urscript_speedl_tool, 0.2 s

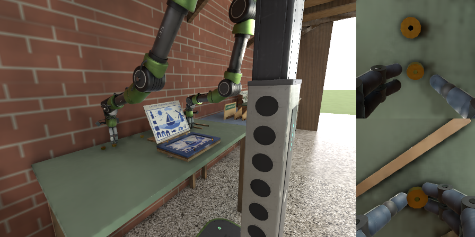R 80 341 1272, 1 100 0, 36 -1 -93, 17, tips 0 -18 145, 12 17 146, -12 17 146. L -405 315 926, 0 100 0, -48 0 88, 36, tips 0 27 145, 12 -26 146, -12 -26 146. Base. Camera 358, -1 21 98, 100 3 0

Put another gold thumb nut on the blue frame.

speedl(in_tool([0.000, 0.000, 0.000, 0.00, 0.00, 0.00]), a=5) # right
rq_move(251) # right
set_thumb([0.000, 0.000, 0.000]) # right
set_index([0.000, 0.000, 0.000]) # right
set_middle([0.000, 0.000, 0.000]) # right
speedl(in_tool([0.002, 0.000, 0.015, 0.00, 0.00, 0.00]), a=5) # left
rq_move(182) # left
set_thumb([0.000, 0.000, 0.000]) # left
set_index([0.000, 0.000, 0.000]) # left
set_middle([0.000, 0.000, 0.000]) # left
set_base([0.000, 0.000, 0.00])
